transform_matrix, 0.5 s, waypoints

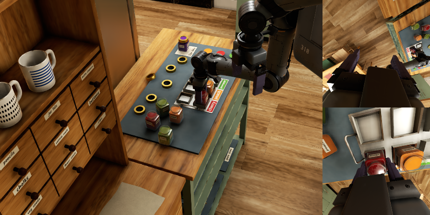R 174 -582 68, 0 0 -100, -77 -64 0, 55. L 316 -54 583, 0 0 -100, 0 -100 0, 94. Base. Camera 887 691 1333, -27 -69 -67, -90 43 -8
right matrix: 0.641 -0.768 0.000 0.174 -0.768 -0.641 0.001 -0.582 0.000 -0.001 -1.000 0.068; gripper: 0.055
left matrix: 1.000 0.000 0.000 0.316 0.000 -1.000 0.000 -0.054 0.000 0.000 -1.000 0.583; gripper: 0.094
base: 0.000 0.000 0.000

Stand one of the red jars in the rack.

right matrix: 0.645 -0.764 0.001 0.175 -0.764 -0.645 -0.004 -0.582 0.003 0.002 -1.000 0.067; gripper: 0.070
